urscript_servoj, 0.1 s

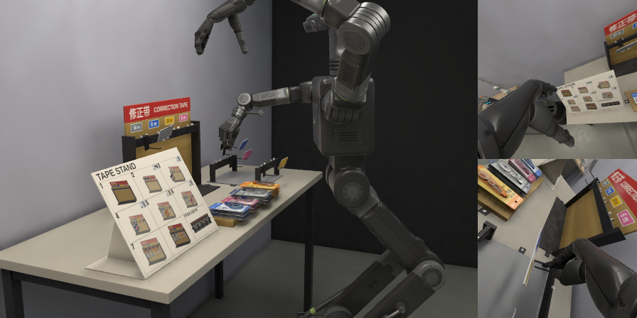R joints 63 89 -70 86 124 -59 -78, 411 -511 154, 15 -9 -98, 51 86 0, 0, tips 15 42 124, 24 50 125, 6 49 125, -10 40 63, -21 40 57. L joints 7 127 32 94 121 -83 22, 369 363 568, 0 0 -100, -100 0 0, 96, tips 15 12 123, 21 -106 124, 4 -106 125, -13 -107 122, -28 -104 102. Torso joints 289. Base. Camera 264 1736 542, 5 -98 -19, -100 -4 -1
servoj([1.1000, 1.5618, -1.2212, 1.4987, 2.1620, -1.0230, -1.3700]) # right
rq_move(255) # right
set_thumb([0.015, 0.042, 0.124]) # right
set_index([0.024, 0.050, 0.125]) # right
set_middle([0.006, 0.049, 0.125]) # right
set_ring([-0.010, 0.040, 0.063]) # right
set_little([-0.021, 0.040, 0.057]) # right
servoj([0.1300, 2.2225, 0.5650, 1.6332, 2.1102, -1.4526, 0.3879]) # left
rq_move(0) # left
set_thumb([0.015, 0.012, 0.123]) # left
set_index([0.021, -0.106, 0.124]) # left
set_middle([0.004, -0.106, 0.125]) # left
set_ring([-0.013, -0.107, 0.122]) # left
set_little([-0.028, -0.104, 0.102]) # left
set_torso([0.289])
set_base([0.000, 0.000, 0.0000])

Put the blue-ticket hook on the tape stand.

servoj([1.1351, 1.6504, -1.1607, 1.6828, 2.1194, -1.0523, -1.2117]) # right
rq_move(254) # right
set_thumb([0.016, 0.054, 0.119]) # right
set_index([0.022, 0.043, 0.122]) # right
set_middle([0.006, 0.044, 0.122]) # right
set_ring([-0.010, 0.040, 0.061]) # right
set_little([-0.020, 0.041, 0.055]) # right
set_base([0.000, 0.000, 0.0001])
